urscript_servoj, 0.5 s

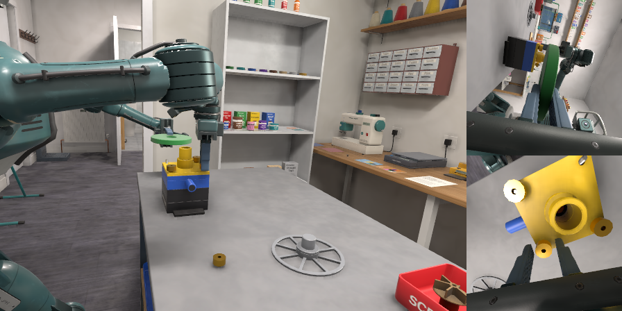R joints 99 17 -95 81 -81 90 -97, 497 -38 127, 0 -1 -100, 32 95 -1, 36. L joints 85 49 -119 45 16 105 155, 504 303 141, -15 -99 1, 1 0 100, 16. Torso joints 365. Base. Camera 203 -714 323, 48 85 -22, 88 -48 6
servoj([1.7294, 0.2902, -1.6540, 1.4166, -1.4143, 1.5637, -1.7005]) # right
rq_move(172) # right
servoj([1.4822, 0.8527, -2.0832, 0.7816, 0.2714, 1.8373, 2.6988]) # left
rq_move(218) # left
set_torso([0.365])
set_base([0.000, 0.000, 0.0000])

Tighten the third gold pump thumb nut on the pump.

servoj([1.7241, 0.2855, -1.6495, 1.4110, -1.4186, 1.5701, -2.0973]) # right
rq_move(255) # right
servoj([1.4785, 0.8503, -2.0828, 0.7769, 0.2727, 1.8398, 2.6972]) # left
rq_move(223) # left
set_torso([0.366])
